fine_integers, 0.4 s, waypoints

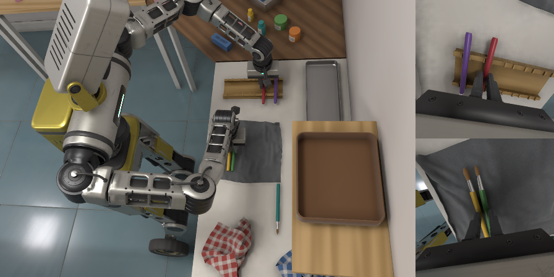R 369 59 26, 0 0 -100, 100 -1 0, 18. L 472 330 30, 0 0 -100, -100 0 0, 10. Base. Camera 549 -502 1222, -20 44 -88, 98 10 -17
36855,5895,2560,22314,22071,-56,1806,47205,32962,3009,22143,-22251,-54,978,0,0,0

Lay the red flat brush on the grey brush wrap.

37729,4622,4296,22318,22066,-49,1806,46785,31764,5496,22159,-22247,-37,778,0,0,0
